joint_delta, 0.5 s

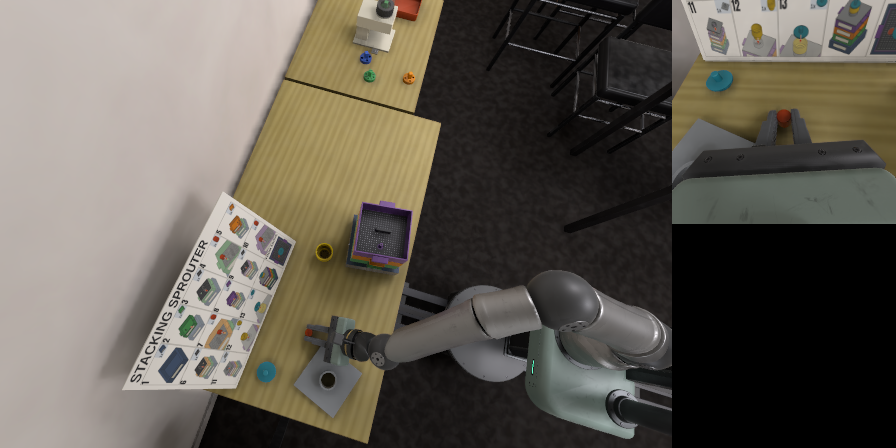R joints 1 55 29 90 52 -29 119, 764 204 20, 80 8 -60, 10 -100 0, 20. Torso joints 424. Base. Camera 743 153 906, 5 -29 -96, -96 -28 4

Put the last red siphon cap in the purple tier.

R487434480503611538420480 B500500500
